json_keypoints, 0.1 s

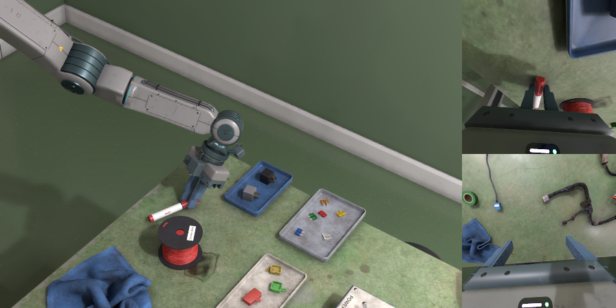R 724 -239 265, 0 0 -100, 0 -100 0, 110. L 555 488 18, -17 -46 -87, 94 -35 0, 17. Camera 1362 -578 1314, -41 64 -65, 82 58 5
{"right": {"points": [724.6, -238.9, 384.6, 724.4, -174.1, 264.5, 724.3, -304.1, 264.8]}, "left": {"points": [575.5, 543.5, 122.2, 572.0, 481.4, 17.9, 537.1, 494.5, 17.9]}}

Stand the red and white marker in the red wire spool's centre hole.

{"right": {"points": [724.5, -238.8, 384.7, 724.4, -174.0, 264.6, 724.3, -304.0, 264.8]}, "left": {"points": [574.9, 542.0, 127.2, 570.6, 481.9, 22.0, 539.0, 494.0, 21.9]}}
